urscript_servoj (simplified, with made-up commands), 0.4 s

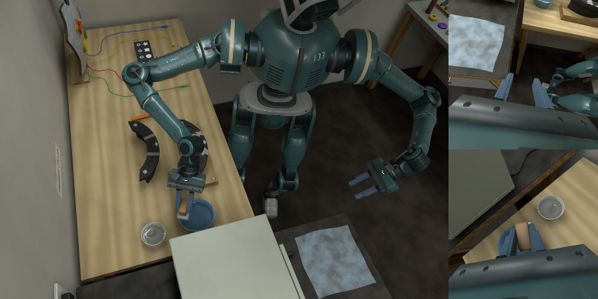R joints 61 69 -76 114 -139 61 66, 515 -335 121, 61 -8 -79, -16 -99 -2, 24. L joints 12 64 -19 111 -80 66 -56, 411 241 126, 18 -69 -70, -97 -24 -1, 40. Torso joints 476. Base. Camera 992 -249 1139, -58 3 -82, -3 100 6
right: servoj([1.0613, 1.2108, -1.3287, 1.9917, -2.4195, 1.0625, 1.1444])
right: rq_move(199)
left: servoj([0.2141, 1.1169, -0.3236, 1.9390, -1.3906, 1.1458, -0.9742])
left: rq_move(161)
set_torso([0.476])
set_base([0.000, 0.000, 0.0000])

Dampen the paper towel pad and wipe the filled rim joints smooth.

right: servoj([1.0058, 1.1335, -1.3582, 2.0579, -2.5499, 1.1507, 1.3155])
right: rq_move(254)
left: servoj([0.2130, 1.1164, -0.3240, 1.9380, -1.3913, 1.1447, -0.9756])
